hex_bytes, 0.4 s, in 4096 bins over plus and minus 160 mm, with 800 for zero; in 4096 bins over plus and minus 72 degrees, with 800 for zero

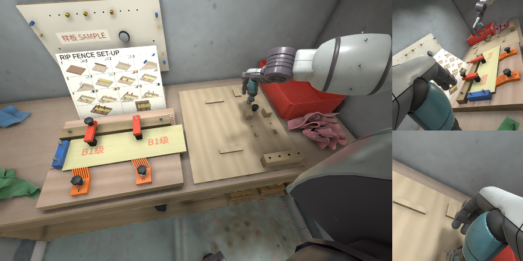R 231 519 573, 0 100 -1, 2 1 100, 41, tips 22 27 153, 34 89 154, 9 88 154. L -710 412 186, 26 94 23, -71 35 -61, 119, tips 21 14 152, 30 -130 154, 6 -130 154. Base. Head -27 54. Camera 654, 0 81 59, 100 0 0

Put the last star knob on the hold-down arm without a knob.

4DF8C79EE7F78028FAA77800800800800800800800800800800800800800800800000800800800800800800800800800800800800800800
